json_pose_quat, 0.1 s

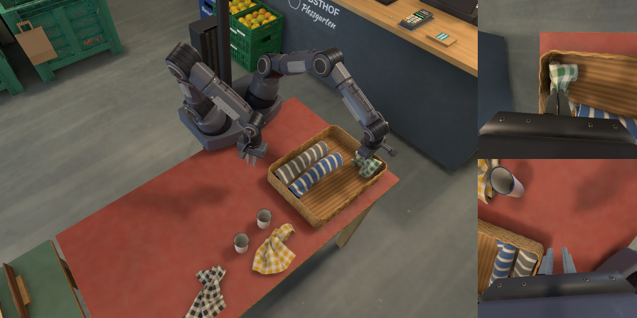R 374 -166 172, 0 -1 -100, -87 -49 1, 16. L 633 276 124, 0 30 -95, 0 -95 -30, 2. Base. Camera 952 -656 1216, -48 35 -80, 60 80 -1
{"right": {"position": [0.374, -0.166, 0.172], "rotation": [0.003, 0.863, -0.505, 0.000], "gripper": 0.016}, "left": {"position": [0.633, 0.276, 0.124], "rotation": [0.152, -0.988, 0.000, 0.000], "gripper": 0.002}, "base": [0.000, 0.000, 0.000]}

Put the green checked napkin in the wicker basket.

{"right": {"rotation": [0.003, 0.863, -0.505, 0.001]}, "left": {"position": [0.634, 0.264, 0.111], "rotation": [0.175, -0.985, 0.000, -0.003], "gripper": 0.003}}
